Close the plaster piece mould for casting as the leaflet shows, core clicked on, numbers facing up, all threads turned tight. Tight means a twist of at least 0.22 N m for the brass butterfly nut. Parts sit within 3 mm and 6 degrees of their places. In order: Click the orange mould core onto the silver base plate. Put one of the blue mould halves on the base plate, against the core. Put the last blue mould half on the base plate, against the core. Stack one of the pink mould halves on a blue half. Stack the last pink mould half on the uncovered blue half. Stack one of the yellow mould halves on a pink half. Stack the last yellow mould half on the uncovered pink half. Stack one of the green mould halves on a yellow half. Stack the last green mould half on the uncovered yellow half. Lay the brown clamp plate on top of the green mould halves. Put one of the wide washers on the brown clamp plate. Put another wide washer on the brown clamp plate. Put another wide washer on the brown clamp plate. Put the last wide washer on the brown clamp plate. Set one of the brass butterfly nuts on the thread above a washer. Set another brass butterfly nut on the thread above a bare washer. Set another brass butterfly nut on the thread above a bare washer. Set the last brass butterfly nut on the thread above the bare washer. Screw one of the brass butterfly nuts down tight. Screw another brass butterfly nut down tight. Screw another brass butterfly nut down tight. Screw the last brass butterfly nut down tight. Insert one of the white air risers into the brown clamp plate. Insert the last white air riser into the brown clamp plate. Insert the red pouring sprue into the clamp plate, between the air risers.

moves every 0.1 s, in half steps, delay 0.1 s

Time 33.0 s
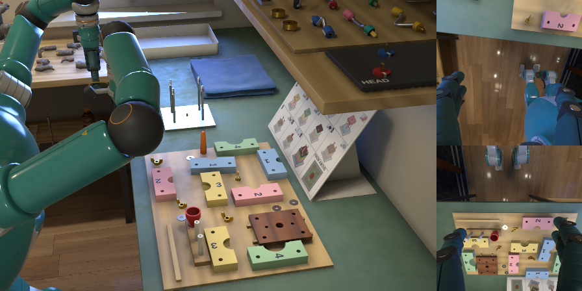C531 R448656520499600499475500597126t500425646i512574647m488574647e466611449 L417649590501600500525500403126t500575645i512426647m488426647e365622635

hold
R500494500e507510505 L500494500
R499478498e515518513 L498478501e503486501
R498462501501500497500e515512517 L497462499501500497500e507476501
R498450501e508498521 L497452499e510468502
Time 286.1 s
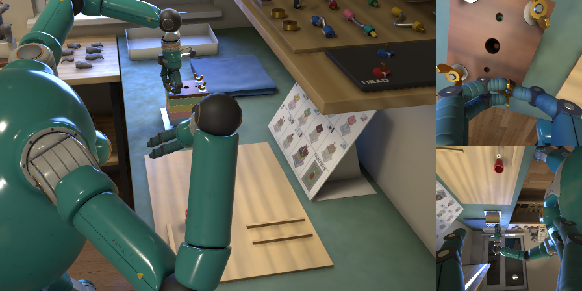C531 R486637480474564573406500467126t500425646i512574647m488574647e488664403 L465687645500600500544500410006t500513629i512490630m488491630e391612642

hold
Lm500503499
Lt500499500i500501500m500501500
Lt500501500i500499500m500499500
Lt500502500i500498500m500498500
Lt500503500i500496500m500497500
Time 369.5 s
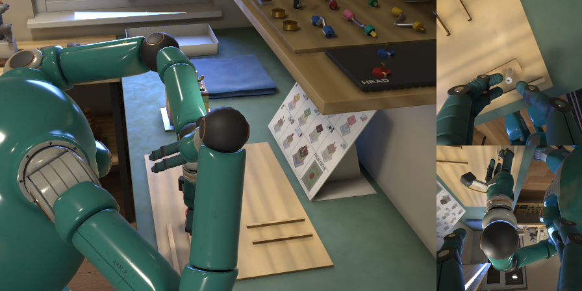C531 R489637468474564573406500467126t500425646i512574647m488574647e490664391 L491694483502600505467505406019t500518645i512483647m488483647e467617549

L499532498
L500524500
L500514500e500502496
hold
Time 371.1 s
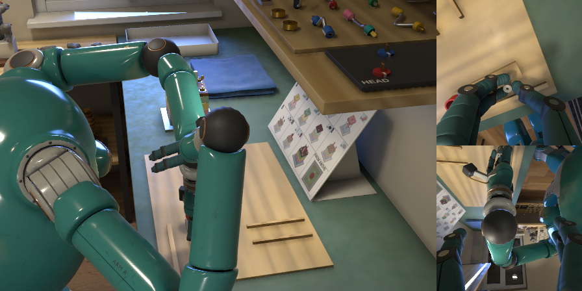C531 R489637468474564573406500467126t500425646i512574647m488574647e490664391 L491700482502600504467505406002t500511646i512492647m488492647e468620548

L500488500
L501474502i500502499
L499458512500496500500
L495446527501492502500
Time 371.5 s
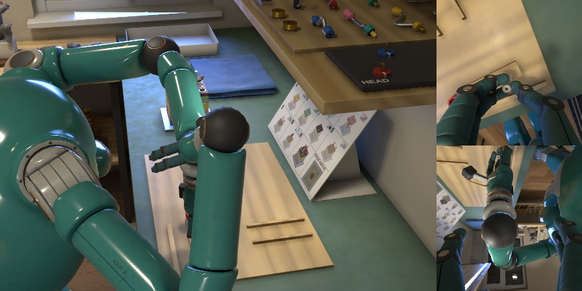C531 R489637468474564573406500467126t500425646i512574647m488574647e490664391 L491696483502600504467505406001t500510646i512492647m488491647e467616550

L494448552501486502500
L490458574501482502500
L488470593501476502500
L487480605502472504500
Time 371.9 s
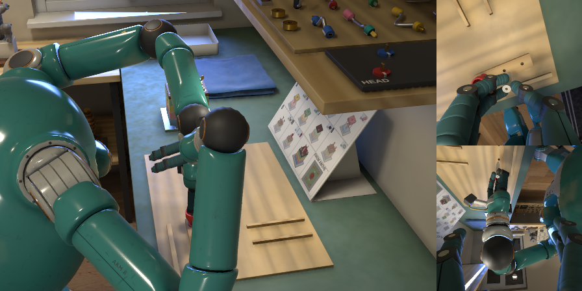C531 R489637468474564573406500467126t500425646i512574647m488574647e490664391 L489686496501600505478505402001t500510646i512492647m488491647e464609565

L487486609502472504500e468474594
L487484609500472504500
L485482610500472504500t500495498i500503499m500505498
L484484608502472504500i500502499
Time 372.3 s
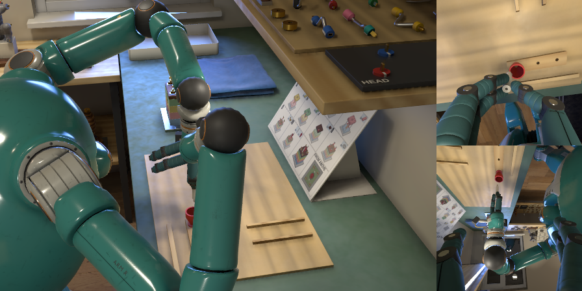C531 R489637468474564573406500467126t500425646i512574647m488574647e491664391 L486682520498600504500504400001t500510645i512492647m488491647e456605587

L486486607502472504500t500496499
L487486609502472504500
L487484609500472504500m500504498e435492572
L487484609499472503500e430488566
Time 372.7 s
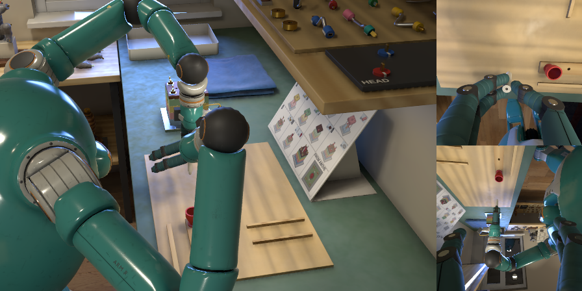C531 R489637468474564573406500467126t500425646i512574647m488574647e491664391 L483679544495600504522505403001t500510646i512492647m488491647e442603605

L486484607501472502500
L485484610502472504500
L485486610500472504500
L489484608499472503500
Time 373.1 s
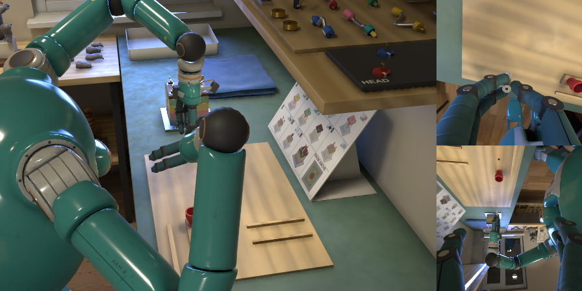C531 R489637468474564573406500467126t500425646i512574647m488574647e490664391 L480675569492600502542505410001t500510646i512492647m488491647e426603617

L487484609499472503500
L486484607499472503500e438502528
L487484609501472502500e445498520
L487484609501472502500
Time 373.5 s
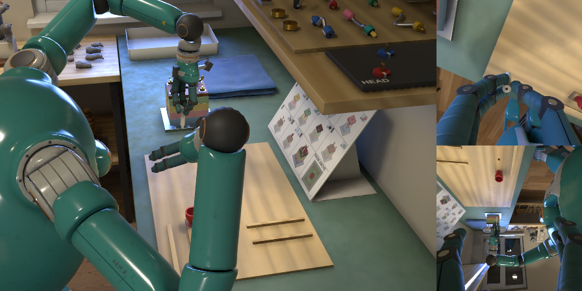C531 R489637468474564573406500467126t500425646i512574647m488574647e490664391 L477672593490600498561504421001t500510646i512492647m488491647e412604624

L487484609499472503500
L485484610499472503500
L485484610499472503500
L487484609501472502500t500495498
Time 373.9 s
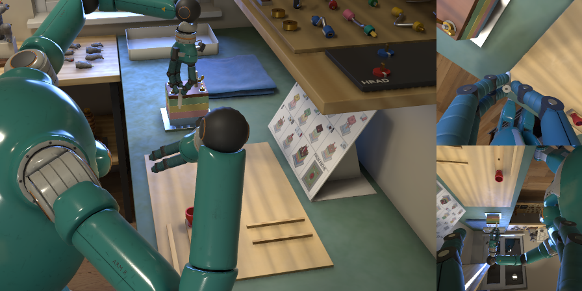C531 R489637468474564573406500467126t500425646i512574647m488574647e490664391 L474668617490599495577505436001t500510646i512492647m488491647e404607627

L487484609500472500500t500496498m500504499
L487486609498472501500m500505499e500502500
L486490603499474503500m500504499
L489496595501476502500t500496498m500505498
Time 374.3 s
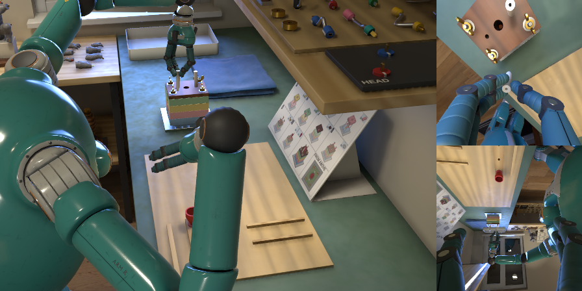C531 R489637468474564572406500467126t500425646i512574647m488574647e491664391 L471665641490599490589504454001t500510646i512492647m488491648e404608628

L491512576500480500500t500495498i500503499
L494524555500486500500
L496526529t500496498
L498522510503498501500i500502499
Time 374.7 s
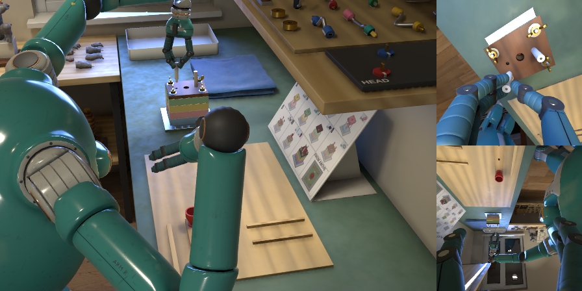C531 R489637468474564572406500467126t500425646i512574647m488574647e491664391 L468668656491599488594505466001t500510645i512492646m488491647e408611628

L501514502
hold
L500500500t500496499m500504499
hold
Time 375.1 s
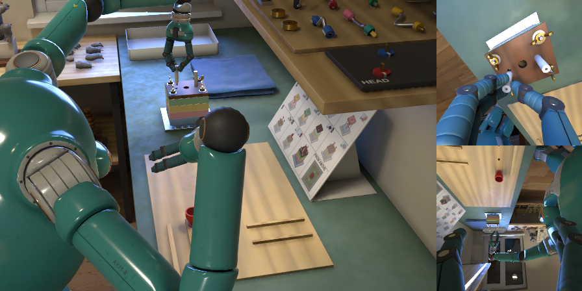C531 R489637468474564573406500467126t500425646i512574647m488574647e491664391 L469670657491599489594505466001t500510645i512492646m488492647e408612628

L500500500
L499504498
L497510499
L497512499
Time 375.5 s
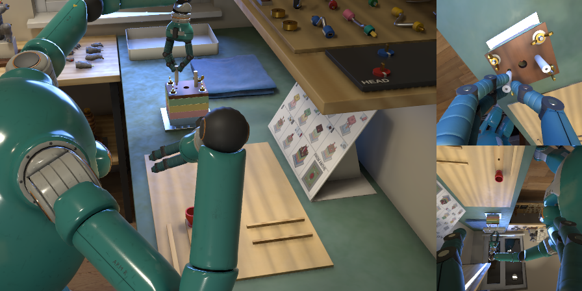C531 R489637468474564573406500467126t500425646i512574647m488574647e491664391 L468671657491599489594505466001t500510646i512492646m488491648e407612628

L498510501
L500510500
L500508500
L500508500
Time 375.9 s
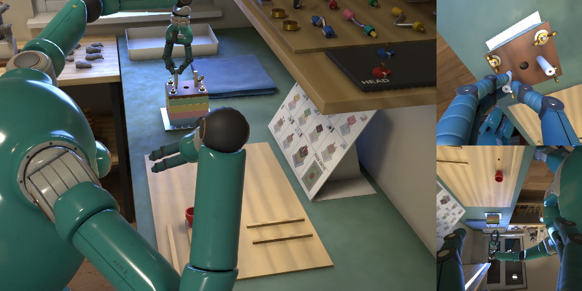C531 R489637468474564573406500467126t500425646i512574647m488574647e491664391 L468673657491599489594505466001t500510646i512492646m488491648e407613628

L499508498505500497500
L499506494512500496500
L498504492514500497500
L499506489513500498500
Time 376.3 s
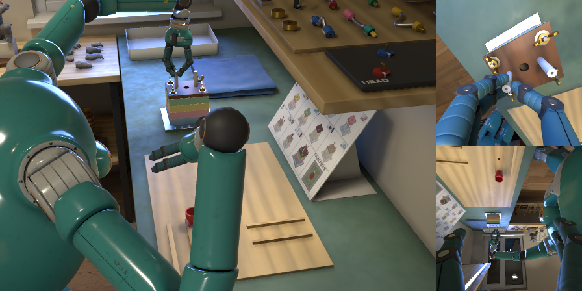C531 R489637468474564573406500467126t500425646i512574647m488574647e491664391 L468675656492600495594506467001t500510646i512492646m488491648e403612629

L498508492511500499500
L498508496
L500506500
L500506500t500496498m500505497
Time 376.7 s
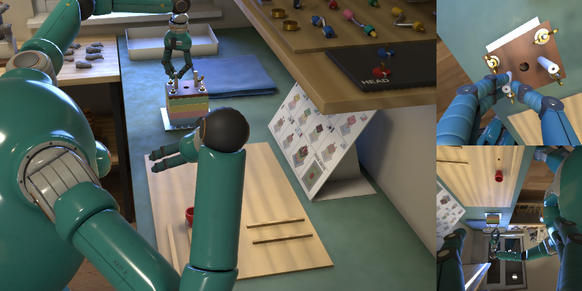C531 R489637468474564573406500467126t500425646i512574647m488574647e491664391 L468676655493600501594507467001t500510646i512492646m488491648e401612629

hold
Lt500495498m500506498
hold
Lt500498499i500501500m500503499
Lt500501500i500501500m500500499
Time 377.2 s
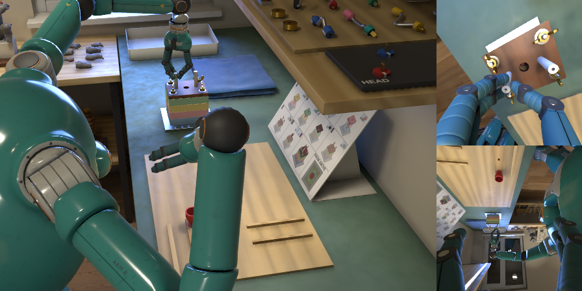C531 R489637468474564573406500467126t500425646i512574647m488574647e491664391 L468676655493600501594507467001t500509645i512492646m488491647e401612629

Lt500502500i500498500m500498500
Lt500503500i500497500m500497500
Lt500504500i500495500m500496500
Lt500508500i500491500m500491500
Li500491500
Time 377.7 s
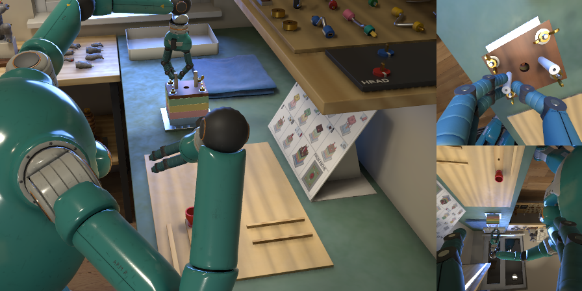C531 R489637468474564572406500467126t500425646i512574647m488574647e491664391 L468676655493600501594507467008t500513645i512488646m488488647e401612629

Lt500505500i500494500
hold
hold
L500494500
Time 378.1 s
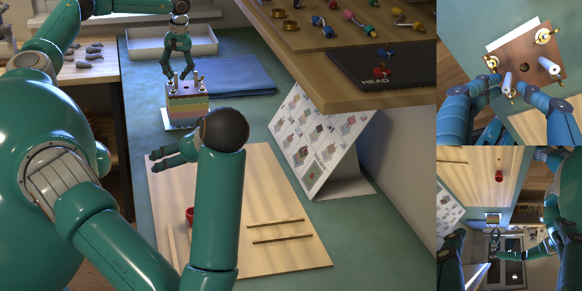C531 R489637468474564573406500467126t500425646i512574647m488574647e491664391 L468676655493600501594507467021t500519645i512481646m488481647e401612629

L500484500
L501474493500502500500
L503468479500506500500
L505472457499512498500t500509500i500492500m500492499e489482496
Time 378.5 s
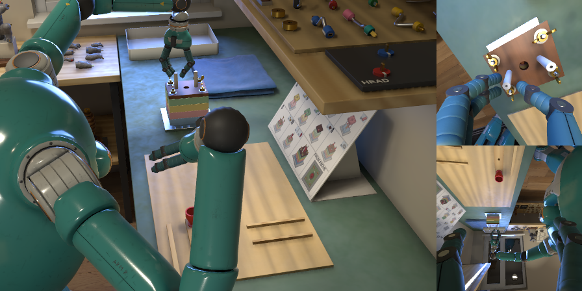C531 R489637468474564572406500467126t500425646i512574647m488574647e491664391 L468672654493600501594507466021t500519645i512481646m488481647e401610629

L507482434499520498500t500517500i500483500m500484499e485482496
L509496415499526498500t500516500m500484500e490488498
L511510405500530500500e497496499
L512518398497532499500e504496498
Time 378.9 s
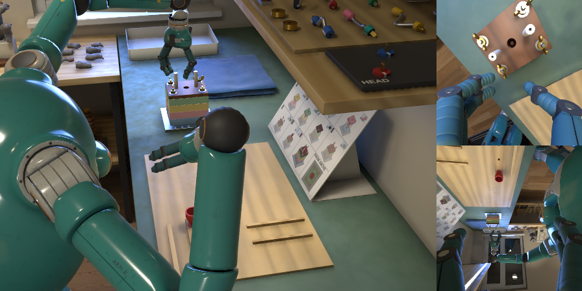C531 R489637468474564573406500467126t500425646i512574647m488574647e490664391 L470669638494600502587506451051t500535645i512467646m488467647e399607628

L513520395497532499500e510496497
L512520398497532499500e518496496
L511520396497532499500e528496493
L511518396497532499500e534498492
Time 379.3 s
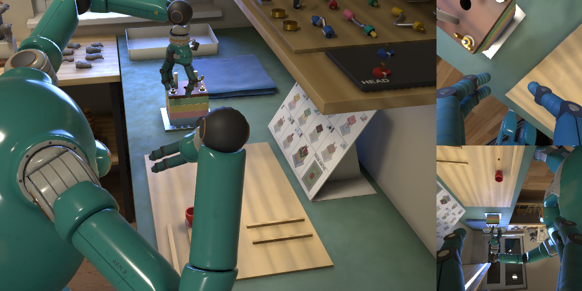C531 R489637468474564572406500467126t500425646i512574647m488574647e491664391 L472674615495600503572505431056t500537645i512464646m488464647e403606627

L513518395499532498500e543494488
L512520398497532499500
L514520397497532499500
L514520397497532499500
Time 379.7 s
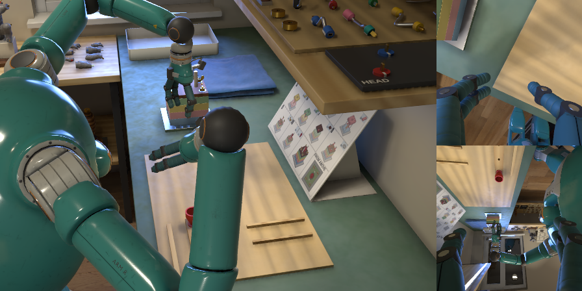C531 R489637468474564572406500467126t500425646i512574647m488574647e490664391 L475678592497600503553504415056t500537645i512464646m488464647e413606624

L512520398497532499500
L511518396497532499500e566498467
L512518398497532499500e571498458
L514518397497534499500e572504455
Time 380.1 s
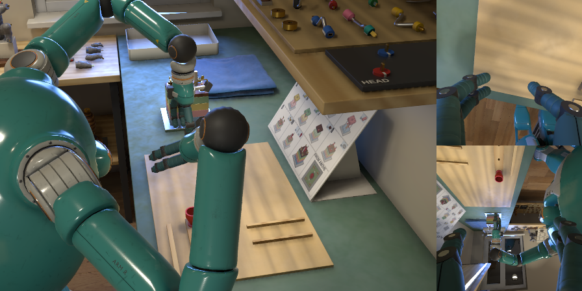C531 R489637468474564572406500467126t500425646i512574647m488574647e490664391 L478682569498600503530503405056t500537645i512464646m488464647e429606617

L512520398497532499500e572508451
L514518397497532499500e570506443
L512520398497532499500e569510437
L512520398497532499500e565516434
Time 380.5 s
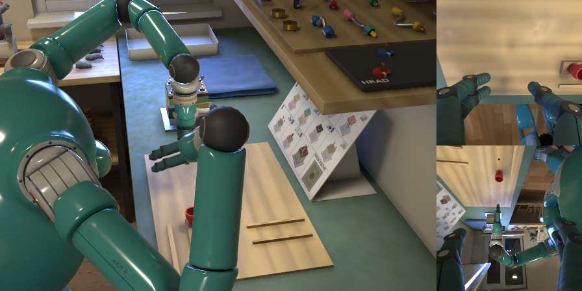C531 R489637468474564572406500467126t500425646i512574647m488574647e490664391 L481687546499600502505502400056t500537645i512464646m488464647e445607604

L514518397497532499500e562514427
L513520400497532499500
L512522403497530499500
L508524418497526499500
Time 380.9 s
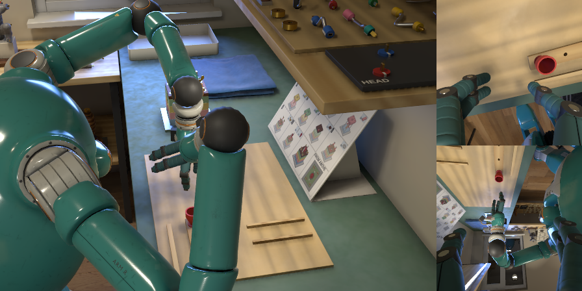C531 R489637468474564572406500467126t500425646i512574647m488574647e490664391 L483691524499600501481501402056t500537645i512464646m488464647e458612587

L507524438497520499500
L505522460497512499500
L503518479499506498500
L501510493
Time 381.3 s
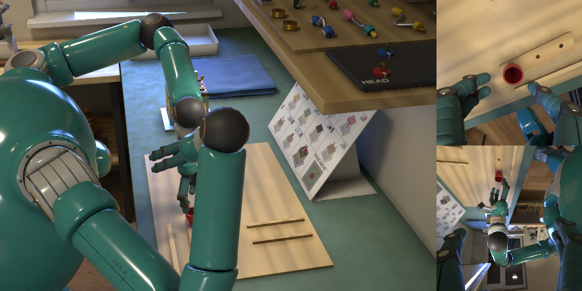C531 R489637468474564572406500467126t500425646i512574647m488574647e490664391 L485696511499600500468500405056t500537645i512464646m488464647e462616579

hold
L500502500
hold
hold
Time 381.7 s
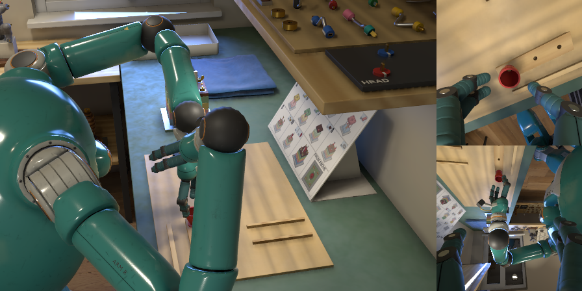C531 R489637468474564573406500467126t500425646i512574647m488574647e490664391 L485697511500600500468500405056t500537645i512464646m488464647e462616579

L501516497500502500500
L503532496
L503534496
L502526499
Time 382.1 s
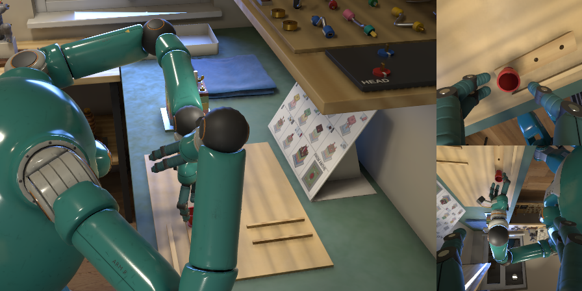C531 R489637468474564572406500467126t500425646i512574647m488574647e490664391 L485702510500600500467500406056t500537645i512464646m488464647e463619578

L500514500
hold
hold
Lt500496500i500504500m500504500
L500500500t500495500i500505500m500505500
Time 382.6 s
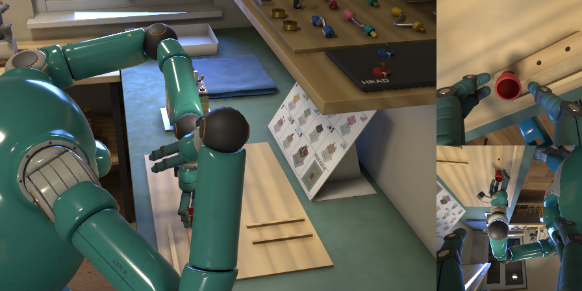C531 R489637468474564573406500467126t500425646i512574647m488574647e490664391 L486705510500600500467500406055t500536645i512465646m488465647e464621577

Lt500495500m500505500
Lt500495500i500505500m500505500
Lt500495500i500505500m500506500
Lt500495500i500505500m500506500
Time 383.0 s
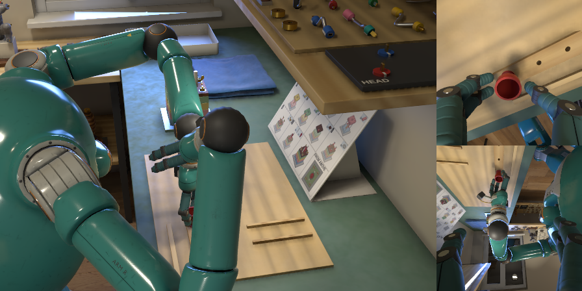C531 R489637468474564573406500467126t500425646i512574647m488574647e490664391 L485705510500600500467500406042t500530645i512471646m488471647e464621577

Lt500495500i500505500m500506500
Lt500495500i500505500m500506500
Lt500495500i500505500m500506500
Lt500495500i500505500m500501500
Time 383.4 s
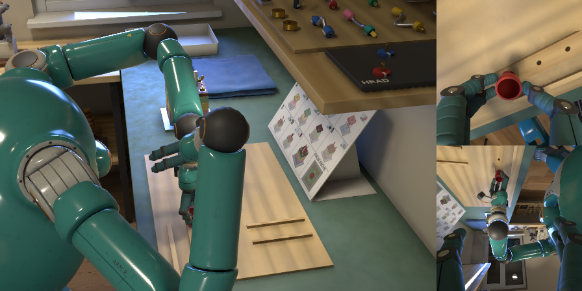C531 R489637468474564573406500467126t500425646i512574647m488574647e490664391 L485704510500600500467500406031t500525646i512477647m488477647e464621577

Lt500501500i500505500
Lt500496498i500502499m500505498
Lt500490497i500506498m500510497
Lt500487496i500507498m500510497
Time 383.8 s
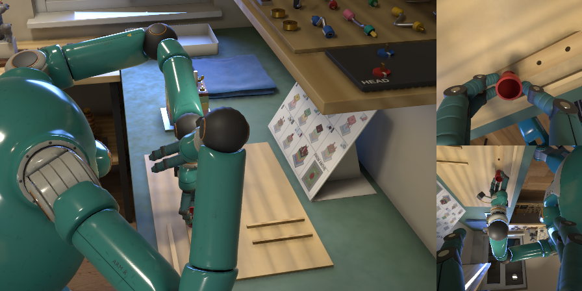C531 R489637468474564573406500467126t500425646i512574647m488574647e490664391 L486704510500600500467500406030t500524645i512478646m488477647e464621577

L500498500
L501490502i500507498
L501480506m500510498
L497470521500496500500m500511497e489476519
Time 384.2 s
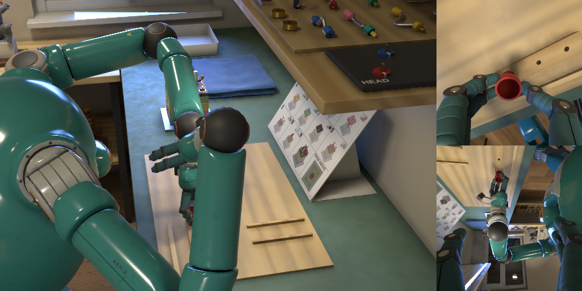C531 R489637468474564573406500467126t500425646i512574647m488574647e490664391 L486702510500600500467500406029t500523645i512478646m488477647e463619578

L495462540501494502500i500508497e480468537
L495464563501490502500e471474554
L494466581500488500500t500488496e460476571
L492474596498486501500t500487496i500508498e449478581
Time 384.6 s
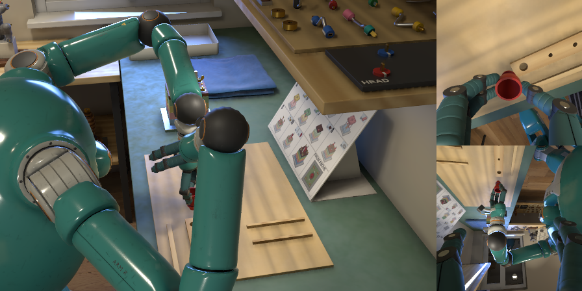C531 R489637468474564573406500467126t500425646i512574647m488574647e490664391 L485694524500600500474500404028t500524645i512478646m488478647e457613590

L493478602500484500500
L493478604501484502500m500512497
L493478602501484502500i500509497
L493480604501484502500t500486495m500512496
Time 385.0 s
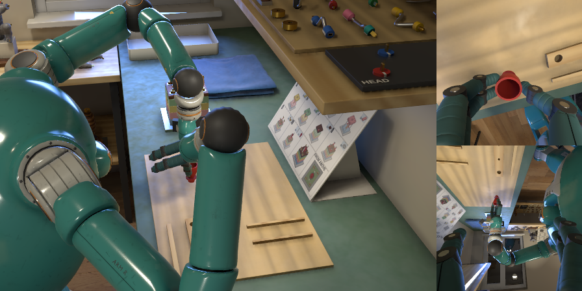C531 R489637468474564573406500467126t500425646i512574647m488574647e490664391 L483689549500600499487499401028t500523645i512478646m488478647e443610607

L492480605501484502500
L491478603500484500500m500513496e429488551
L493478602502484499500i500510497e430490544
L493478604502484499500t500485495e432496538
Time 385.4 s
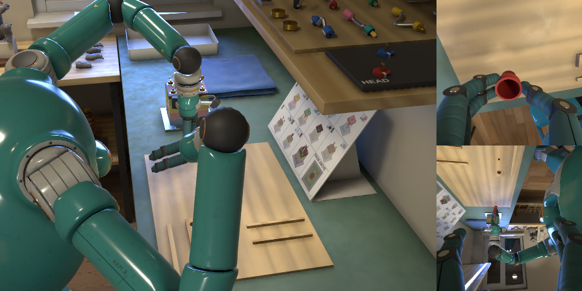C531 R489636468474564573406500467126t500425646i512574647m488574647e490664391 L481684569500600499498499400028t500523645i512478646m488478647e427608619

L493482604501484502500e436496532
L493478604501484502500
L493478602502484499500
L493478604502484499500
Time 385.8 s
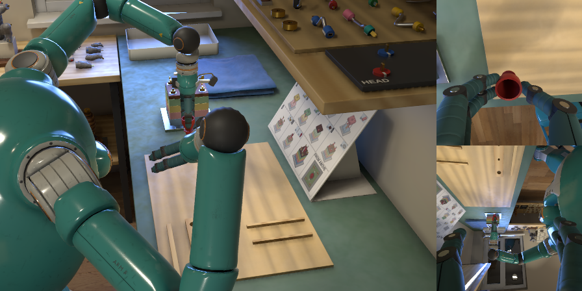C531 R489637468474564573406500467126t500425646i512574647m488574647e491664391 L480680593500600499510499401028t500523645i512478646m488478647e413608625

L493480604500484500500
L493478602500484500500
L493478602503484501500e471494505
L493480604503484501500
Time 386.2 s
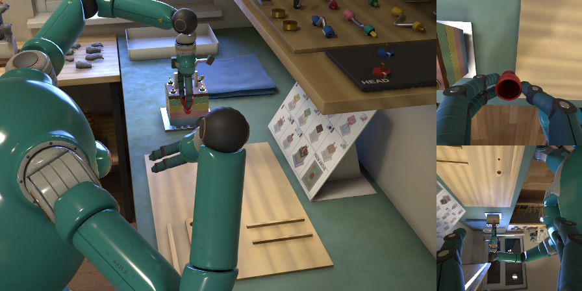C531 R489637468474564573406500467126t500425646i512574647m488574647e491664391 L478675616500600499523499403028t500523645i512478646m488478647e404609628

L495478603500484500500
L493480604500484500500
L493480602502484499500
L493486597503486501500
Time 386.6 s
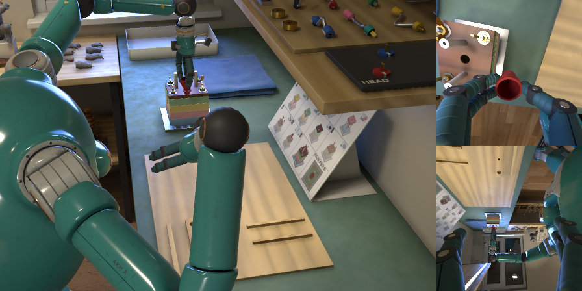C531 R489637468474564573406500467126t500425646i512574647m488574647e490664391 L476670639500600499534499406028t500523645i512478646m488478647e402610629

L493490590503486501500
L497502571502488499500
L497512553502492499500
L499516530
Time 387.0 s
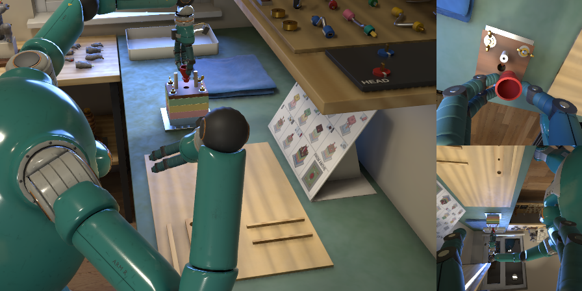C531 R489637468474564573406500467126t500425646i512574647m488574647e490664391 L475670655500600499542499409028t500523645i512478646m488478647e405612629

L499516512
L499510503
L500504500500498500500
hold
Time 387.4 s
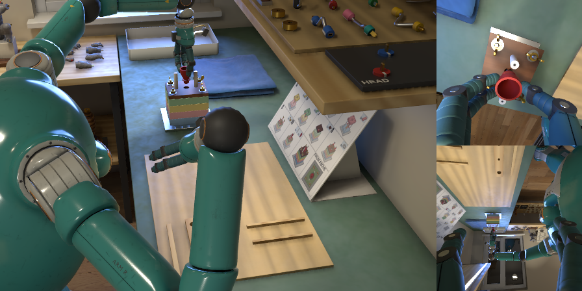C531 R489637468474564573406500467126t500425646i512574647m488574647e490664391 L475673656500600500543500410028t500523645i512478646m488478647e405613629

hold
L500502500
L500506500
L500508500
L501510502e501496497
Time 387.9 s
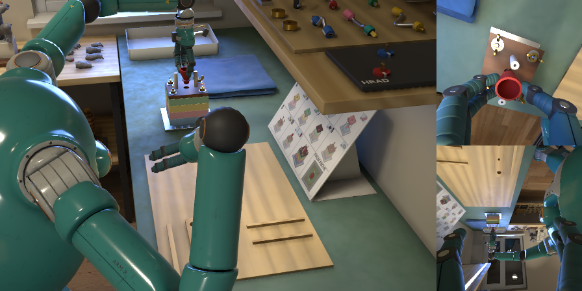C531 R489637468474564573406500467126t500425646i512574647m488574647e490664391 L475674656500600499543500410028t500523645i512478646m488478647e405613629

L501512502
L500510500
L500510500
L498512501
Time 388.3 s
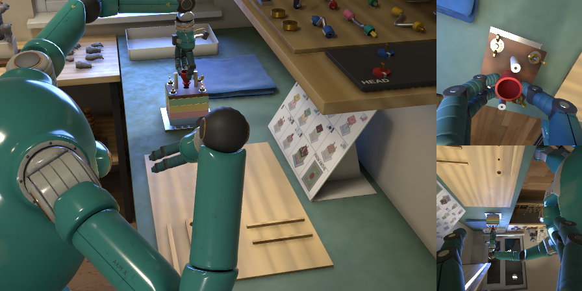C531 R489637468474564573406500467126t500425646i512574647m488574647e491664391 L475676657500600499543500410028t500523645i512478646m488478647e406613629

L500512500
L500512500
L500510500
L500510500
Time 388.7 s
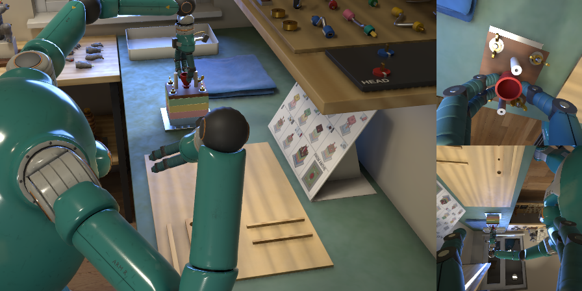C531 R489637468474564573406500467126t500425646i512574647m488574647e491664391 L475679657500600499543500410028t500523645i512478646m488478647e406614629

hold
L500502500
hold
hold
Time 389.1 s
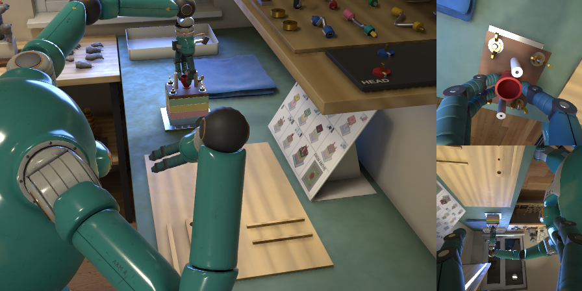C531 R489637468474564573406500467126t500425646i512574647m488574647e491664391 L475680657500600499543500410028t500523645i512478646m488478647e406615629

Lt500492498i500505499m500507498
Lt500499500i500501500m500501500
Lt500501500i500499500m500498500
Lt500503500i500497500m500497500
Lt500503500i500496500m500496500
Lt500507500i500493500m500493500
hold
